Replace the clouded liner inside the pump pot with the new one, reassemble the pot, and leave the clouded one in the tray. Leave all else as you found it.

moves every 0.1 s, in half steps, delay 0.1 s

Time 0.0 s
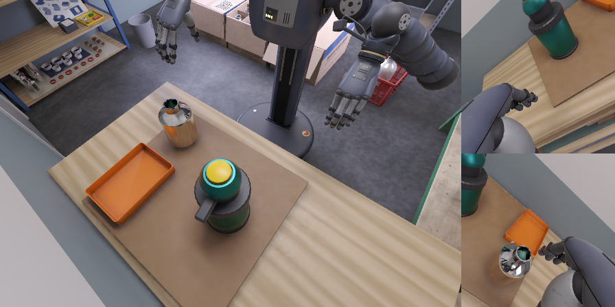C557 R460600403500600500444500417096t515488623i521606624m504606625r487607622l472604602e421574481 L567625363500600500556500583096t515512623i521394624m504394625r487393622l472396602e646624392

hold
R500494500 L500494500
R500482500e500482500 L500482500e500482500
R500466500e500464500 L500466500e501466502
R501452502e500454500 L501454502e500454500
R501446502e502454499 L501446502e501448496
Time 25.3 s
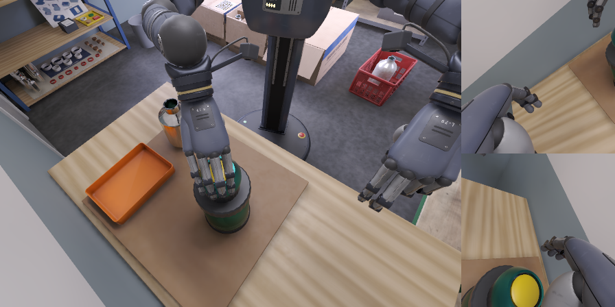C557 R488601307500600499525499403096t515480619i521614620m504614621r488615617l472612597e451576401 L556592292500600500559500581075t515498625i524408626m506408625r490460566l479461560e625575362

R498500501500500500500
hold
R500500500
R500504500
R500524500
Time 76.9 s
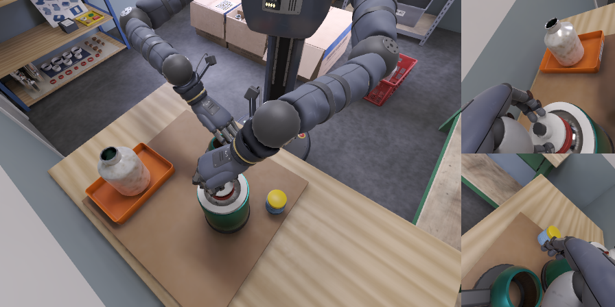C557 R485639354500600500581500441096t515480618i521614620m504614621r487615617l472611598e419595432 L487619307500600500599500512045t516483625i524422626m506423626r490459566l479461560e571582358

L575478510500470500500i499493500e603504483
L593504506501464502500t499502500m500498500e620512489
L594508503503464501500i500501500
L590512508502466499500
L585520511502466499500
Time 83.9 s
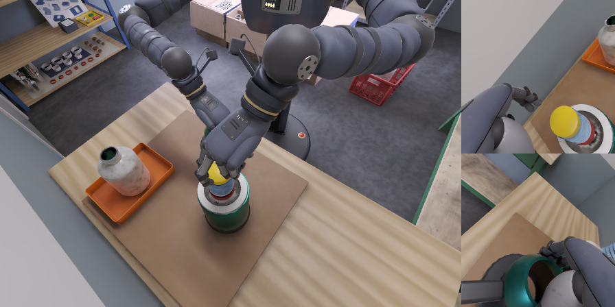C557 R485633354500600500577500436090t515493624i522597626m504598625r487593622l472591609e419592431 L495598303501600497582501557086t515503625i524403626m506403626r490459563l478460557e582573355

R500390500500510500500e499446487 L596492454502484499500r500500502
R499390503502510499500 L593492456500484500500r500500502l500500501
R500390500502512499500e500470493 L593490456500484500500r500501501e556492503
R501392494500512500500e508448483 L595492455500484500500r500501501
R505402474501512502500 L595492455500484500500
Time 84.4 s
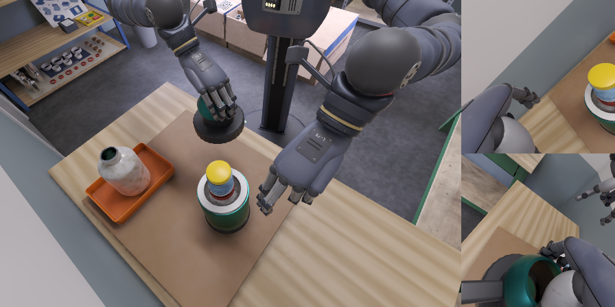C557 R485606354500600500571500430090t516493624i522597626m504598625r487593622l472590609e418580428 L519595292500600498574501567094t515508624i524399625m506399625r490459565l478460559e598572355

R503414448501514502500 L595492455503484501500l501501501
R503446422500514500500 L590490455503486501500
R503476404500512500500t501554498i498469499r501493500 L582492458500486500500
R504496394500512500500e562478445 L564494467499488498500
R505506391498510501500 L547494478500492500500
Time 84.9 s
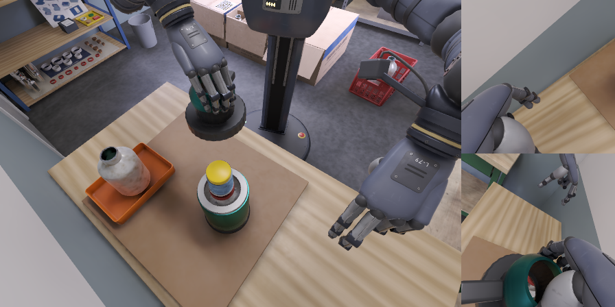C557 R486585338500600501561501421090t515493624i522597625m504598625r487593622l472590609e428568416 L546593278500600500562500578094t515508624i524399625m506399625r490460566l479461560e607571356

R504508396498510501500 L526496489500496500500
R505508402497510499500
R503506418497508499500
R501504438498506501500
R500502467
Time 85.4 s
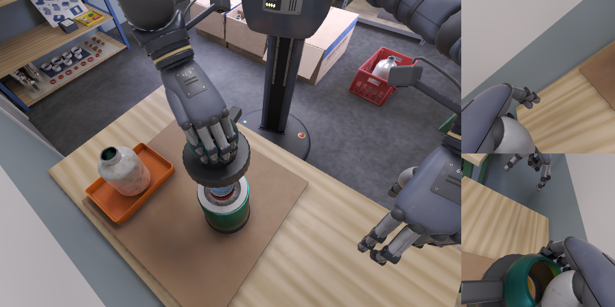C557 R487587312501600501554501416090t515493624i522597625m504598625r487593622l472590609e450563402 L552592275500600500559500580094t515508624i524399625m506399625r490460566l479461560e609571356

hold
hold
hold
hold
Rt500553498
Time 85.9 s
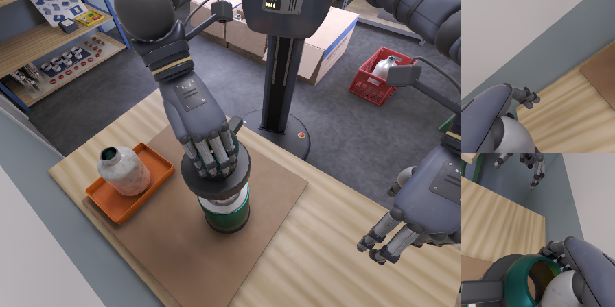C557 R487587307500600500552500415090t515493624i522597625m504598625r487593622l472590609e455562400 L552592275500600500559500580094t515508624i524399625m506399625r490460566l479461560e609571356

hold
hold
hold
R502520499
R503544498503500501500
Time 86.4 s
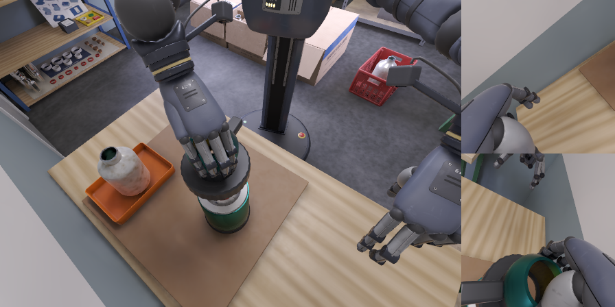C557 R487587307500600500552500415090t515493624i522596625m504598625r487593622l472590609e455562400 L552592275500600500559500580094t515508624i524399625m506399625r490460566l479461560e609571356

R502566499
R502574499502500499500
R501572502e486538504
R498560501e487528506
R499544503
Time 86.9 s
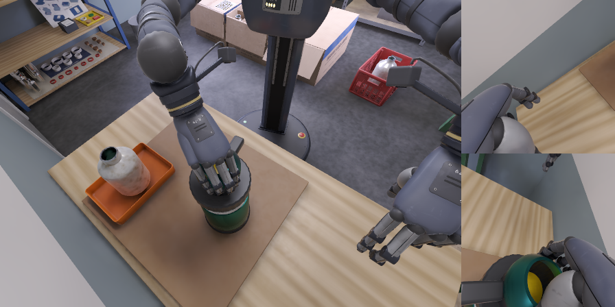C557 R488604307500600502552502415090t515493624i522596625m504598625r487593622l472590609e452572400 L552593275500600500559500580094t515508624i524399625m506399625r490460566l479461560e609570356

R501530502
R501518502
R500514500
R500514500
R498516501
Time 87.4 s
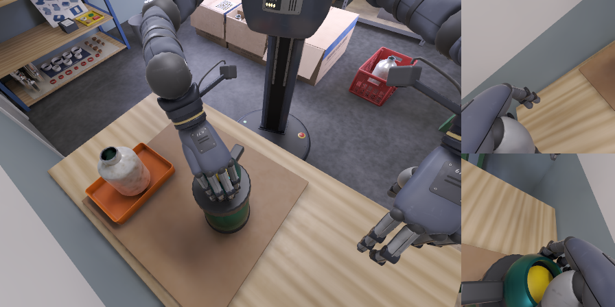C557 R488612307500600502552502415090t515493624i522596625m504598625r487593622l472590609e451576401 L552592275500600500559500580094t515508624i524399625m506399625r490460566l479461560e609571356

R499518503
R501518502500502500500
R500512500500514500500
R502512499500526500500
R502512499502544499500
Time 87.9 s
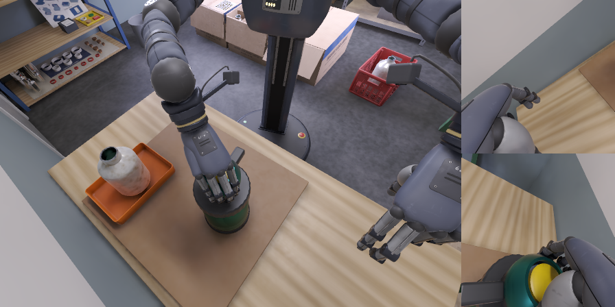C557 R488615307500600501549501413090t514493624i522596625m504598625r487593621l472590609e450578401 L552592276500600499559500580094t515508624i524399625m506399625r490460566l479461560e609570356

R502510499502560499500
R500510500502566499500r502492501e497484499
R500510500500566500500e505480497
R500510500500556500500 Le504496502
R500510500502542499500t504552499r501493500 L500500500
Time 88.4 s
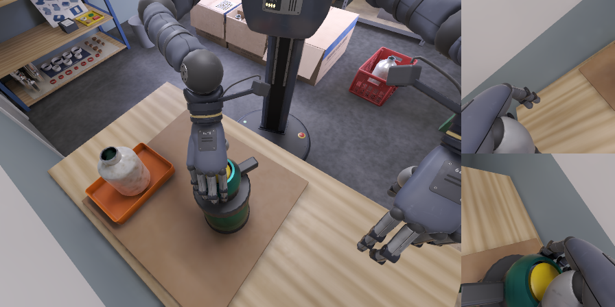C557 R488616307501600501500501400090t513493624i522596625m504598625r487593622l472590609e449574402 L552592275500600500559500580094t515508624i524399625m506399625r490460566l479461560e609571356

R501510502502524499500
hold
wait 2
Rt503539502i498476501m500485500r501494500
R502508503t501513502i499492501m500495500r500498500
R502504503500500500500t500499500i500501500m500501500r500501500l500501500
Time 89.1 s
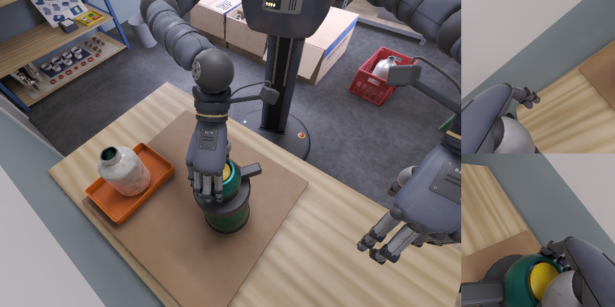C557 R488616307502600500480501402090t514493624i522597625m504598625r487593622l472590609e451573401 L552592275500600500559500580094t515508624i524399625m506399625r490460566l479461560e609570356

R502502503t500498499i500502500m500502500r500502500l500502499
R501496502t500497498i500503500m500503500r500503500l500503499
R503486501t500496497i500503500m500503500r500504500l500504498
R503462501t500489495i500517493m501516495r501520495l499516492
R498444501498500501500t500481490i499519489m501519491r501526490l498528480
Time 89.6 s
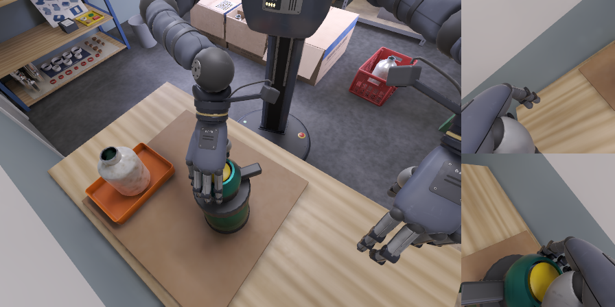C557 R488615307502600501480501402096t514489622i522602625m503602625r487597621l472592608e451572401 L552593275500600500559500580094t515508624i524399625m506399625r490460566l479461560e609570356

R492436503488498503500t499480487i499524483m500524484r501525487l497529477
R486440504476494503500t500485489
R482456504469492503500t501493493r500508493
R479476504466492502500t501497497r500505495
R480488503464490503500l499503497
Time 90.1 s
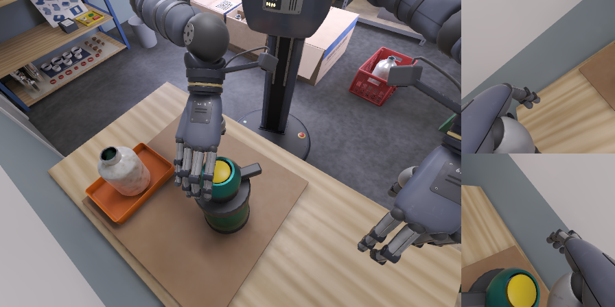C557 R485600307500599485484485402096t514465608i521629607m504629609r488628608l470623586e444568404 L552592275500600500559500580094t515508624i524399625m506399625r490460566l479461560e609570356

R480488503465490505500t500499499
R482488504465490505500
R482486504464490503500e457520534
R482488504464490503500
R480488503467490504500
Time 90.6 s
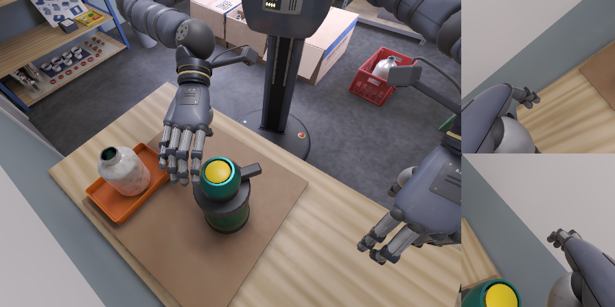C557 R480596306499589453494453412096t515464606i521630607m504630608r488631604l469625583e431573413 L552593275500600500559500580094t515508624i524399625m506399625r490460566l479461560e609570356

R483490503472492504500 L500498500
R485494502475494501500
R494496501484496501500
hold
hold
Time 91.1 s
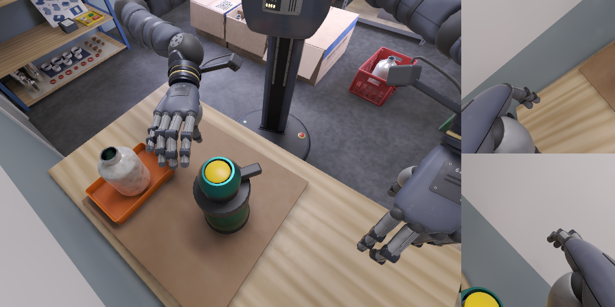C557 R476593306500575434500434425096t515464606i521630607m504630608r488631604l469625583e425581420 L552592275500600500559500580094t515508624i524399625m506399625r490460566l479461560e609570356

R500500500
R503504501
R519528507502500499500
R539554513
R560568510e527544483
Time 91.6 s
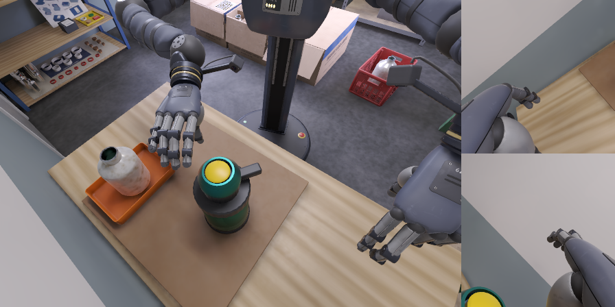C557 R478595307501575433501433425096t515464606i521630607m504630608r488631604l469625583e426583419 L552592275500600500559500580094t515508624i524399625m506399625r490460566l479461560e609570356

R575568500e541542472
R587554484e559536458
R587536465e571526451
R573514447e574508449
R552504437e572496453
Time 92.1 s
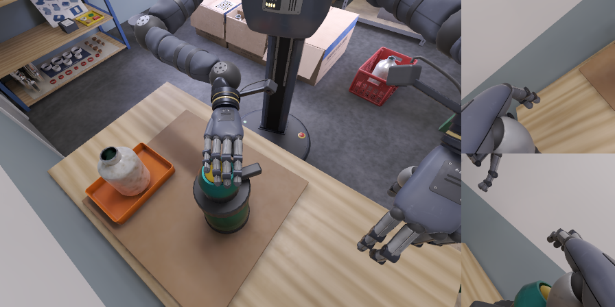C557 R498610304501575434501434425096t515464606i521630607m504630608r488631604l469625583e438593411 L552592275500600500559500580094t515508624i524399625m506399625r490460566l479461560e609570356

R530496420498500501500e572490457
R510496407496502500500e577490461
R478496405493502500500e566490470
R449496411491502501500e554488478
R419496430491502501500e529490489
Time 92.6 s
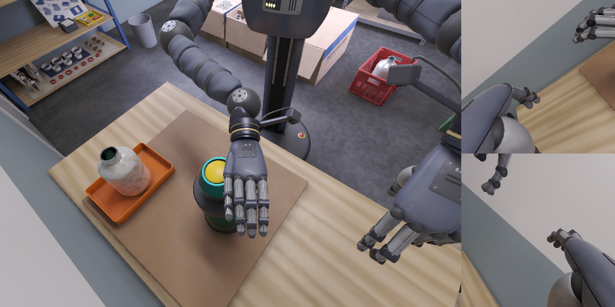C557 R504610282500574432500432426096t515463606i521630607m504630608r488631604l469625583e458591400 L552592275500600500559500580094t515508624i524399625m506399625r490460566l479461560e609570356

R400496457493502500500e501494497
R388498490t500501500e456496513
R391500518500500500500
R404502550503498501500
R427502576506498499500
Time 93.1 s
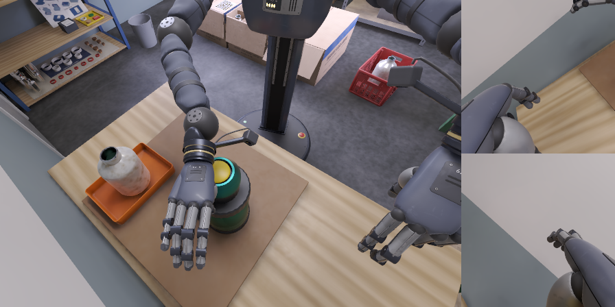C557 R482610273499571429500429429096t516464606i521630607m504630608r488631604l469625583e454589401 L552593275500600500559500580094t515508624i524399625m506399625r490460566l479461560e609570356

R460504598506498499500t498499499e394498568
R493504606507498500500e412496567
R530504601507498500500e440504554
R560504588e466508536
R585504565e495510508
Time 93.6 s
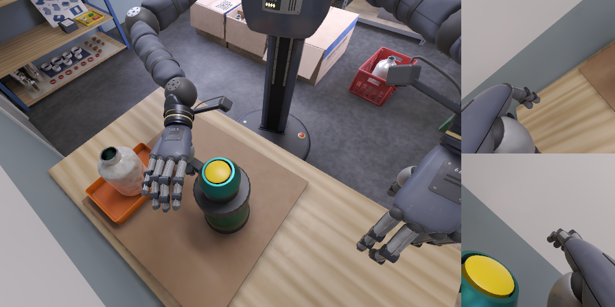C557 R470611296500574433500433426096t515465606i521630607m504630608r488631604l469625583e429590418 L552592275500600500559500580094t515508624i524399625m506399625r490460566l479461560e609570356

R602502538
R610502502t501498499
R604500470e571506444
R588500440e584496438
R567498418e591492441
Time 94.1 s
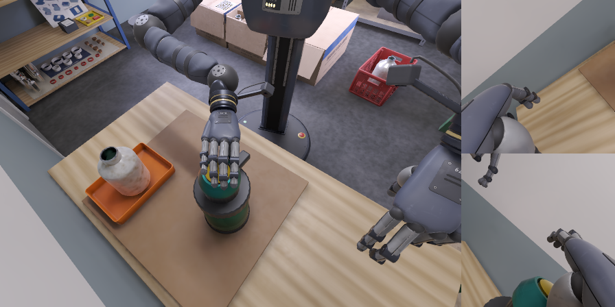C557 R497612304501575434501434425096t514463606i521630607m504630608r488631604l469625583e438593411 L552592275500600500559500580094t515508624i524399625m506399625r490460566l479461560e609570356

R534498403497500499500e586494453
R499496397493502500500e580490462
R461496404491502501500t500501501e563488472
R433496419491502501500e546494483
R407496445493502500500t500501501e515498493
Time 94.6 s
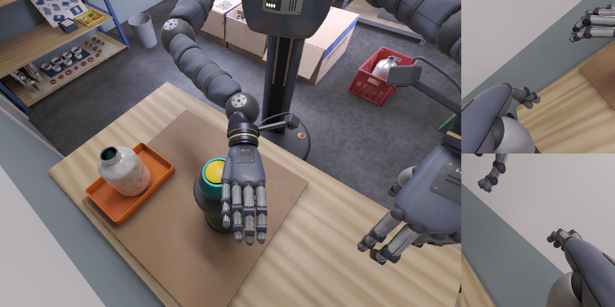C557 R503611280500573432501432427096t515463606i521630607m504630608r488631604l469625583e460590399 L552592275500600500559500580094t515508624i524399625m506399625r490460566l479461560e609570356

R393500472494502499500t501501500e482498504
R387500504e440496521
R395502535502500499500
R415502565504498500500
R442502588507498500500
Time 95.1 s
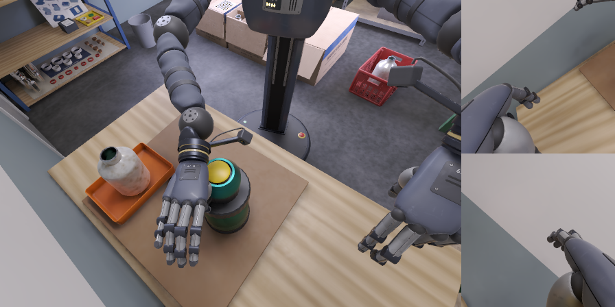C557 R477611275499571430499430429096t517464606i521630607m504630608r488631604l469625583e451588402 L552593275500600500559500580094t515508624i524399625m506399625r490460566l479461560e609570356

R478504601507498500500t498499499
R511504604507498500500e423498565
R548504595e452500544
R575504578504498500500
R595504549t500498499
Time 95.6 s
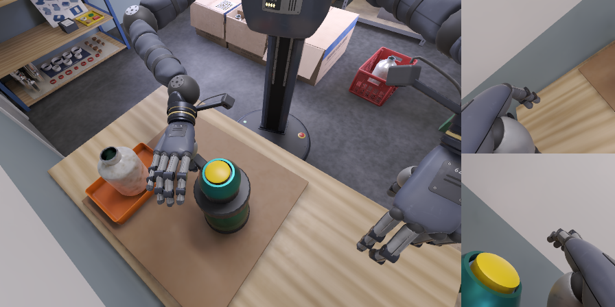C557 R471612298500574433500433426096t515465606i521630607m504630608r488631604l469625583e428589418 L552592275500600500559500580094t515508624i524399625m506399625r490460566l479461560e609570356

R606502519
R608500484t501498499e563506446
R598500457e576498441
R576500429498500501500t501499499e588498440
R552498409e593494444
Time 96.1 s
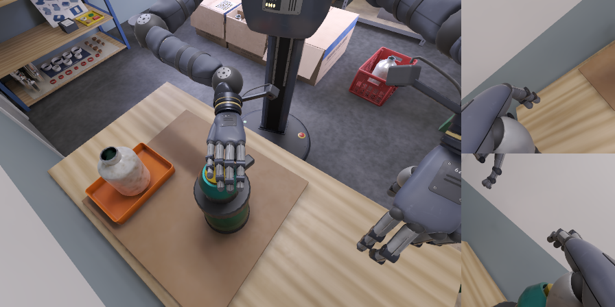C557 R499612303501575434501434425096t513463606i521630607m504630608r488631604l469625583e440591409 L552592275500600500559500580094t515508624i524399625m506399625r490460566l479461560e609570356

R515498399494502499500e584492457
R484496399493502500500t500500499e576494467
R458498418491502501500e554496481
R449496440493502500500t500500499
R462498469t501500499
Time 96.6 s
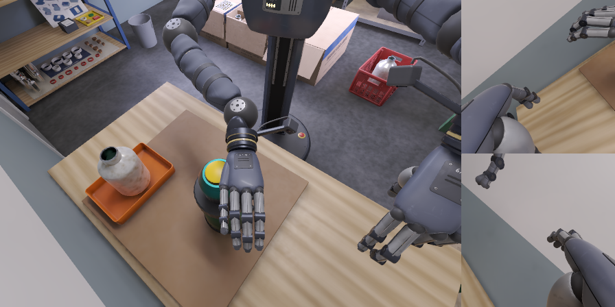C557 R502612278500573431501431427096t514463605i521630607m504630608r488631604l469625583e461589398 L552593275500600500559500580094t515508624i524399625m506399625r490460566l479461560e609570356

R483498492
Rt501500500
hold
R500494500
R506466501498500501500t500500501
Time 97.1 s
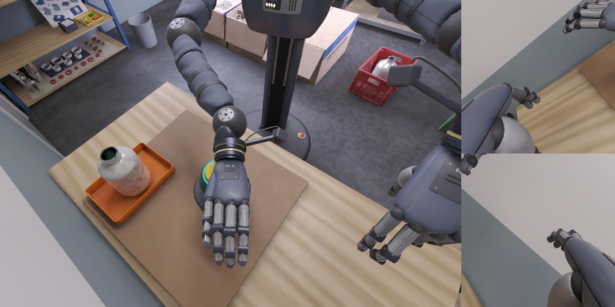C557 R497611274500572430500430428096t515463605i521630607m504630608r488631604l469625583e463589398 L552592275500600500559500580094t515508624i524399625m506399625r490460566l479461560e609570356

R513432506t500504505i500496504m500496504r500496504l501497504
R514410515504496502500t500512510i500488510m500488510r500488510l503490511
R509408522509490504500m500488510r500488510e469422503
R497442530516482507500t500509507i500489508m500489508r500489508l502490509
R489482535522474510500t500506504i500495504l500495504
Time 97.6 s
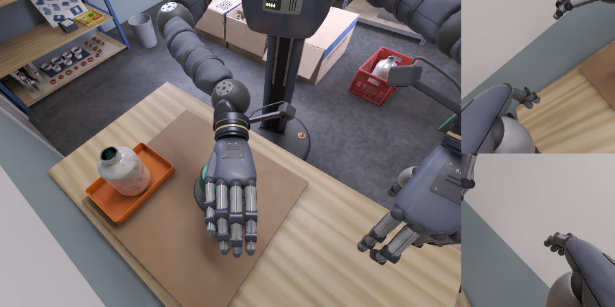C557 R500594277501573432504432427096t515473614i521620615m504620617r488621613l472617592e459577398 L552592275500600500559500580094t515508624i524399625m506399625r490460566l479461560e609570356

R485506536526472512500t500504503i500496503l500497502
R483510534525472510500i500497501m500498500
R485510536525474510500t500510503i500489504m500494501e476472515
R486510537525474510500t500497498i500500499m501500500e479498511
R487514536525472510500t500502500i500501500m500501500e485506507
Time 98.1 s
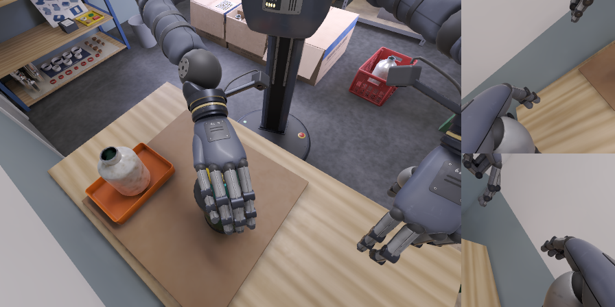C557 R496594286506586450528450418096t515481619i521611620m504613621r488615617l472612597e450563402 L552592275500600500559500580094t515508624i524399625m506399625r490460566l479461560e609570356

R486512535525470510500t500515504i500495502m500497501
R487512536526470512500t500499500i500502500m500501500
R487512536526472512500t500503501i500499500m500499500
R489512535525472510500t500490496i500506497m500503499
R489512535525472510500t500494498
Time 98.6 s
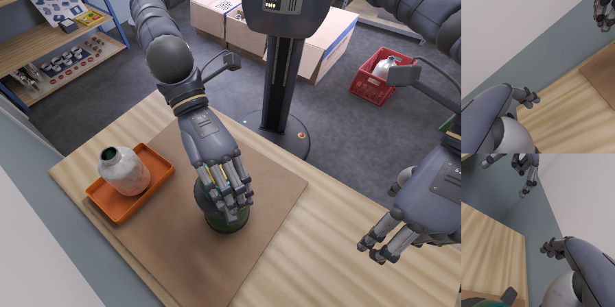C557 R492598297507596474554474420096t515485621i521611621m504612621r488615617l472612597e448565402 L552592275500600500559500580094t515508624i524399625m506399625r490460566l479461560e609570356

R486512535524474511500i500503499m500502500
R487510532524474511500
R490510525520478509500
R496506519513484506500
R497504511508492505500
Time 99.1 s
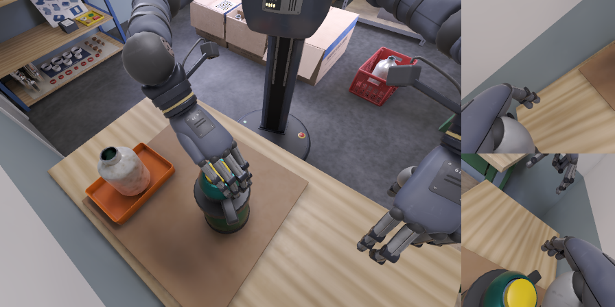C557 R489601306502600496573496432096t515479619i521614619m504614621r488615617l472612597e455565399 L552592275500600500559500580094t515508624i524399625m506399625r490460566l479461560e609570356

hold
hold
R498500501
hold
R500502500
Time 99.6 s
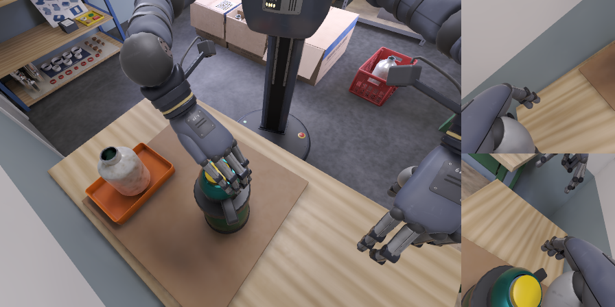C557 R488602308500600499576500435096t515479619i521614620m504614621r488615617l472612597e457564399 L552592275500600500559500580094t515508624i524399625m506399625r490460566l479461560e609570356

R500518500
R498536501
R497548502
R497552502t500506503i500496503m500496503r500496503l500495504
R498548501502500499500t500513506i500489506m500488505r500488505l500489508
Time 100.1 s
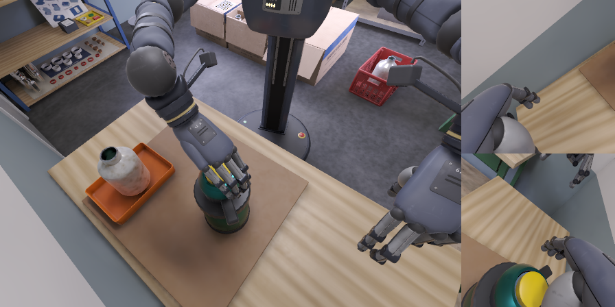C557 R488608308500600499576500435096t515479619i521614620m504614621r488615617l472612597e455568399 L552592275500600500559500580094t515508624i524399625m506399625r490460566l479461560e609570356

R500538500t500513505i500487505m500487504r500488504
R501530502t500511503i500486503m500488502r500488502l500491505
R501522502t500508501i500490501m500488500r500488501l500493504e494506501
R500512500t500494498i500494500m500494500r500487500l500492504
R498508501t500513502i500492502m500497500r500497500l500498501
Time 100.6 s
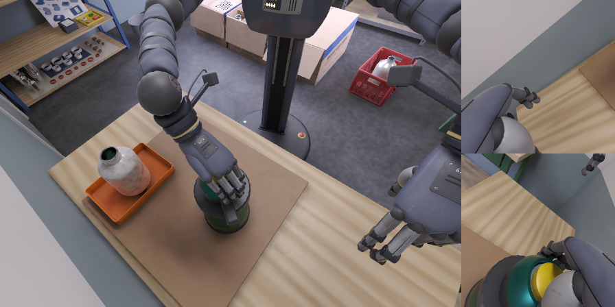C557 R488618308500600500576500435092t515492624i521598625m504599625r488598622l472598606e454573399 L552592275500600500559500580094t515508624i524399625m506399625r490460566l479461560e609570356

R498516501t501535503i499483503m500493501r500496500
R496524500t502553498i499476501m500489500r500501500
R496534500i499475501m500488500r500496501
R499540498503502501500t502554498i499469498m501481499r501492501l500497501
R500542496503512501500i499468498r501492501
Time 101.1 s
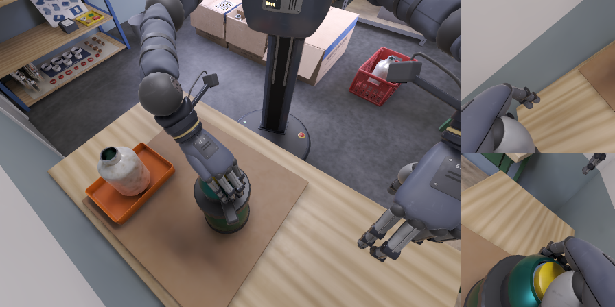C557 R488619309500600499576499435088t515496624i521597626m504600625r487597621l472594607e454574399 L552592276500600499559501580094t515508624i524399625m506399625r490460566l479461560e609570356

R498542497503526501500
R497540495504544500500r500493501
R497540495504560500500e469482515 Le501500502
R497540495504566500500e480468513
R497540495504566500500e496470505
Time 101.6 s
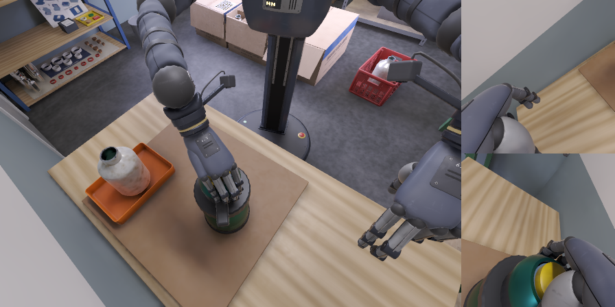C557 R489619308500600498552498415088t514494624i522595625m504598625r487595622l473588609e448570402 L552592276500600499559501580094t515508624i524399625m506399625r490460566l479461560e609570356

R495538496504568500500e507474500
R495538496504568500500e521478492
R495538496504568500500e531480490
R493538497504568500500r501493501l499500500e540488485
R494538499504558500500e536498487
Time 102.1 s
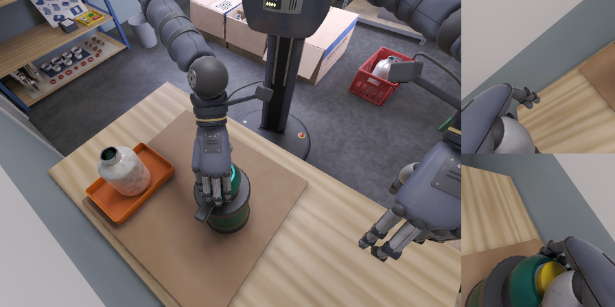C557 R489619307500600498500498400088t511494624i523595625m505599625r487596622l473589609e451560401 L553592276500600499559501580094t515508624i524399625m506399625r490460566l479461560e609570356

R490538499504546500500t511554499r500493501e532504487
R485536502504532500500 L494504494
Rt518553500r499492501
hold
R488536503
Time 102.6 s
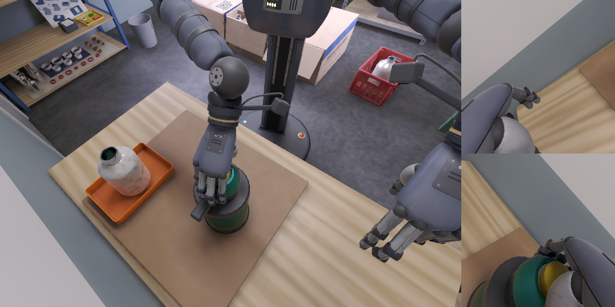C557 R490619306500600497467497405087t496495622i526593625m508600624r489600621l473592608e457558400 L553592276500600499559501581094t515508624i524399625m506399625r490460566l479461560e609570356

hold
Rt512540503i496479500m498485500r499494501l500498501
R490528504504506500500t503513503i499493501m499495501r500498500l500499500
R490522504502502499500t499499499i500501500m500501500r500501500l500501500
R490514504502498499500t498498498i500501500m500502500r500502500l500501500
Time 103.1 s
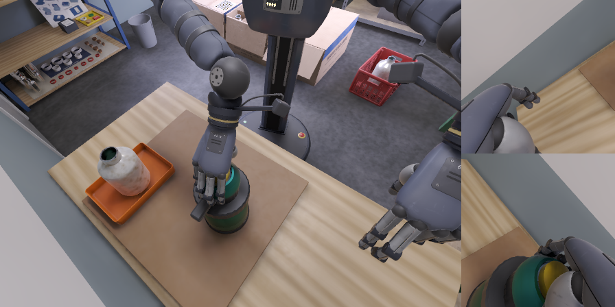C557 R490619306500600497466497406088t499495622i525594625m508600624r489599621l473592608e457558400 L553592276500600499559501580094t515508624i524399625m506399625r490460566l479461560e609570356

R490504504502496499500t498497498i500502500m500503500r500503500l500503499
R494488501502498499500t498496497i500502500m500503500r500505500l500504498
R497476502t505489496i498517495m498515495r500514495l499515492 L501498502
R501460502t510480491i497529485m497521489r499521489l498525483
R503444501t510479489i496525485m497524484r499521486l497526480
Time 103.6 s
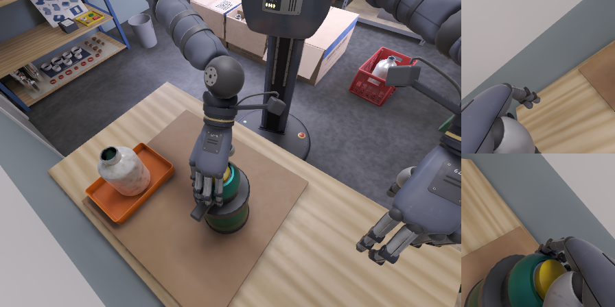C557 R488619306500600498469498405096t498489619i526599625m508605624r489605621l473595607e455557400 L552592275500600500560500580094t515508624i524399625m506399625r490460566l479461560e609570356

R503426501t514484490i497516487m498514488
R497414507500496500500t510492495r500508493e499456513
R476422527500488500500t505496497i499503497l499504495
R455438549502478499500t500499498m499501500l499504495
R437458565503472501500t498500498
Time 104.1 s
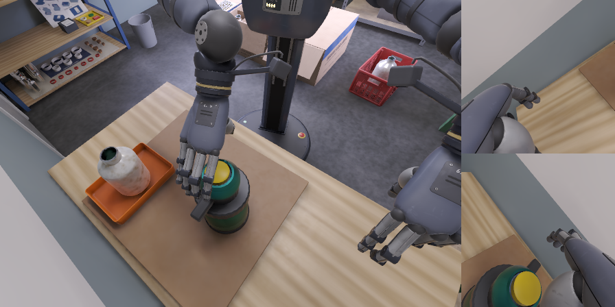C557 R487599309500600498472498404096t516464608i522630607m505630608r488630605l470622587e453548404 L553592275500600500559500580094t515508624i524399625m506399625r490460566l479461560e609570356

R431474571503470501500t499500499
R435480569502472499500e414494570
R442482562502474499500e428498566
R454486550503478501500e446504553
R467490537503484501500
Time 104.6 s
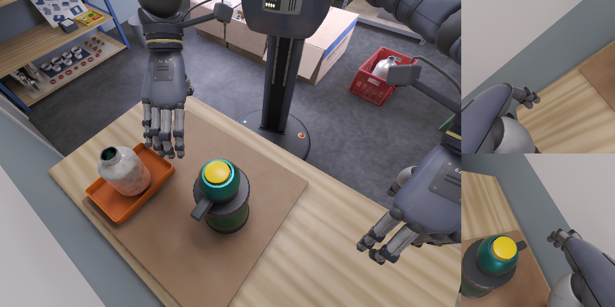C557 R472591325500600499496499400096t515464606i521630607m504631608r488630604l469625584e430545421 L552592275500600500559500580094t515508624i524399625m506399625r490460566l479461560e609570356

R481496519502492499500
R494500506
R500500500
hold
hold
